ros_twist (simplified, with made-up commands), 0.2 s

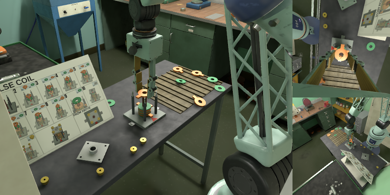R 534 -244 141, 0 0 -100, 98 -20 0, 56. Base. Camera 57 509 693, 44 -71 -55, -85 -53 0

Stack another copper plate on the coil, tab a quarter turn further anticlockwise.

twist: {linear: {x: 0.000, y: 0.000, z: -0.032}, angular: {x: 0.00, y: 0.00, z: 0.04}}
gripper: {position: 0.046}
cmd_vel: {linear: {x: 0.000, y: 0.000}, angular: {z: 0.00}}
